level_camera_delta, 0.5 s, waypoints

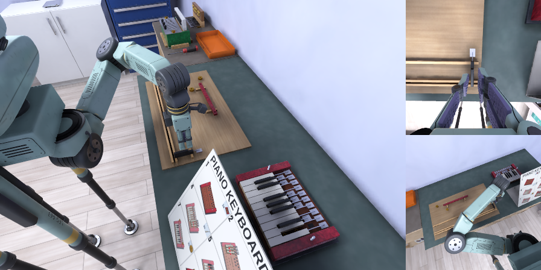R -87 541 478, 2 100 1, 29 0 -96, 19. Base. Camera 641, -3 73 68, 100 4 0

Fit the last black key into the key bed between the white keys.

R481519498499500501500 B500500500
